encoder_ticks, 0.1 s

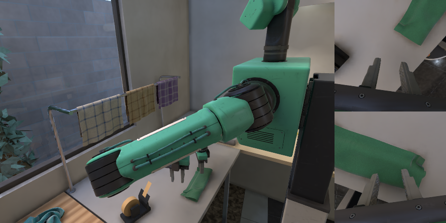R joints 31 22 -76 115 36 -100 43, 343 -21 67, -1 -1 -100, 60 -80 0, 40. L joints 65 52 -102 132 57 -78 19, 356 195 142, -1 0 -100, -91 -41 0, 35. Torso joints 793. Base. Camera -40 773 730, 56 -75 -34, -81 -58 -5
2403,2297,1185,3351,2460,914,2542,40,2792,2635,886,3547,2698,1160,2268,35,793,0,0,2048

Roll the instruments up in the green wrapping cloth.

2428,2323,1168,3364,2485,929,2450,40,2780,2613,868,3538,2674,1168,2224,35,793,0,0,2048
